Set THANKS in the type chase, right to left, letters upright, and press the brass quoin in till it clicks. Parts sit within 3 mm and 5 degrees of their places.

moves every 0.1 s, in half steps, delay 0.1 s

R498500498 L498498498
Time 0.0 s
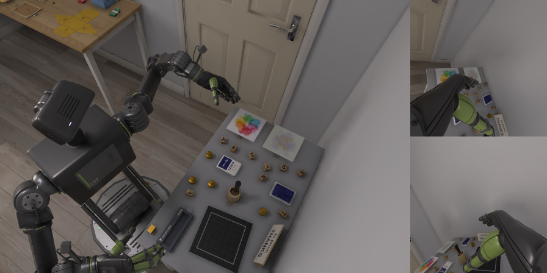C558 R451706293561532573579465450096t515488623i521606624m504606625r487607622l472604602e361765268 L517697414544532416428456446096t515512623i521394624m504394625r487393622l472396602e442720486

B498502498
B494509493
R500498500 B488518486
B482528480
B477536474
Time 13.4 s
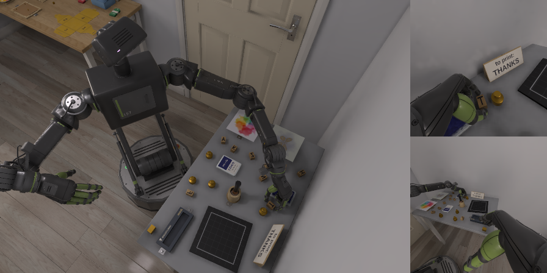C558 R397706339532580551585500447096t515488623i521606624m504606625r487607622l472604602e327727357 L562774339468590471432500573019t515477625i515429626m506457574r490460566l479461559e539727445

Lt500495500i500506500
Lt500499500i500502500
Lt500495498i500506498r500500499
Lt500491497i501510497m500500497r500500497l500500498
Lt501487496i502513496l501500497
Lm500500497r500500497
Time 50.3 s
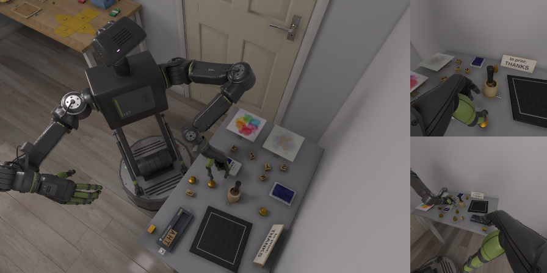C558 R397706339532580551585500447096t515488623i521606624m504606625r487607622l472604602e327727357 L511759366505582444401498488027t515482624i515424626m506457574r491459566l479461560e532687437

L600498511504470499500e527530536
L601500507502470498500e519524527
L601502507502472500500e510514519
L595506506502476500500
L587508504502480500500
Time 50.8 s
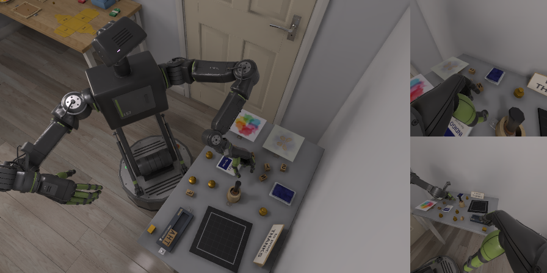C558 R397706339532580551585500447096t515488623i521606624m504606625r487607622l472604602e327728357 L539759369520584450408499462027t515482624i515424626m506457574r491459566l479461560e538693446

L569512504502486498500e509520508
L550516505500492498500e510530508
L530518504
L514516503
L504510501
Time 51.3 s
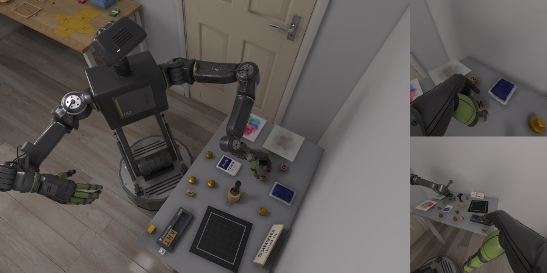C558 R397706339532580551585500447096t515488623i521606624m504606625r487607622l472604602e327727357 L556764369526585454412500452027t515482624i515424626m506457574r491459566l479461560e540698449

hold
L500500502
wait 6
L498498502
hold
hold
hold
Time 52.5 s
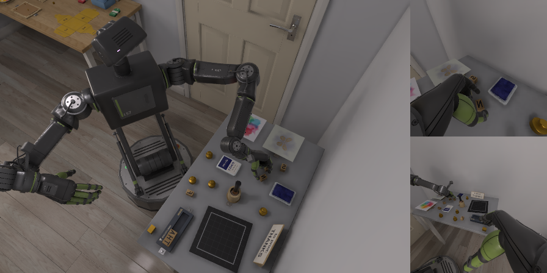C558 R397706339532580551585500447096t515488623i521606624m504606625r487607622l472604602e327727357 L556765369526585454412500452027t515482624i515424626m506457574r491459566l479461560e540699448

L503508503t500499500i500501500
L505518505500502500500
L507524506
L505526505
L501524504
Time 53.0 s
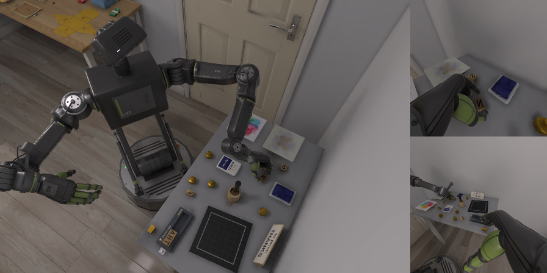C558 R397706339532580551585500447096t515488623i521606624m504606625r487607622l472604602e327727357 L557770370525585453412500452026t515482624i515424626m506457574r491459566l479461560e540701448

L500520502
L500512502
L500508502
hold
hold
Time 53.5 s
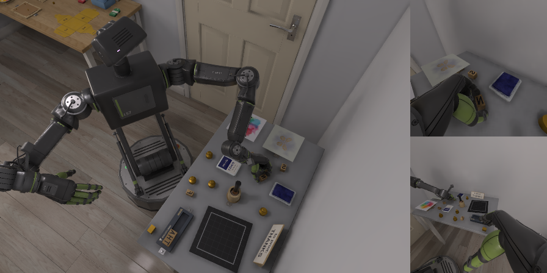C558 R397706339532580551585500447096t515488623i521606624m504606625r487607622l472604602e327727357 L558774370525585453412500452026t515481624i515424626m506457574r491459566l479461560e540703448

hold
Lt500496500i500506500
hold
Lt500496500i500506500
Lt500496500i500506500
Lt500496500i500506500
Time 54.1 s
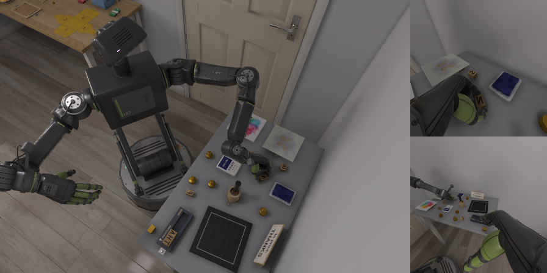C558 R397706339532580551585500447096t515488623i521606624m504606625r487607622l472604602e327727357 L558774370525585453412500452019t515478624i515430626m506457574r491459566l479461560e540703448

Lt500496500i500506500
Lt500501500i500502499
Lt500496499i500506498r500500499
Lt501491498i501510497m500500497r499500497l500500498
Lt501486497i501512497
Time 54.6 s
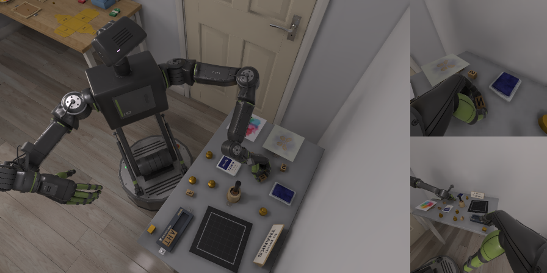C558 R397706339532580551585500447096t515488623i521606624m504606625r487607622l472604602e327727357 L558774370525585453412500452016t515476624i515435625m506456574r491459566l479461559e540703448

Lt501487497i502511497m500500497r500500497l501500497
Li502511497m500500497r500500497l501499497
Lm500500497
Lm500500497r500500497l500500498
Lm500500497r500500497l500500498
L500488502
